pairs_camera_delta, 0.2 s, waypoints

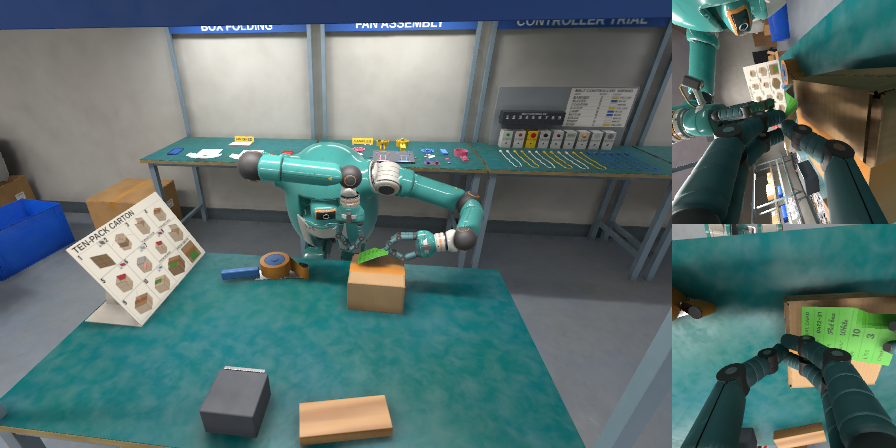R 47 70 1151, 2 90 44, 99 4 -14, 0, tips 0 -3 144, 12 5 146, -12 6 146. L 174 80 1146, -96 14 26, 20 96 21, 0, tips 0 5 144, 12 -6 146, -12 -4 146. Base. Camera 765, -1 -89 -46

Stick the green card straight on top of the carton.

R: position x=+11 y=+2 z=+2 rotation rx=+0.4 ry=+0.2 rz=-0.3 thumb thumb_x=+0 thumb_y=+2 thumb_z=-1 index index_x=+0 index_y=-1 index_z=+0 middle middle_x=+0 middle_y=-1 middle_z=+0 | L: position x=+1 y=+1 z=+0 rotation rx=-0.3 ry=+0.9 rz=-0.7 thumb thumb_x=+0 thumb_y=-12 thumb_z=-6 index index_x=+0 index_y=+14 index_z=-7 middle middle_x=+0 middle_y=+12 middle_z=-6 | base forward=+0 left=+0 turn_left=+0.0
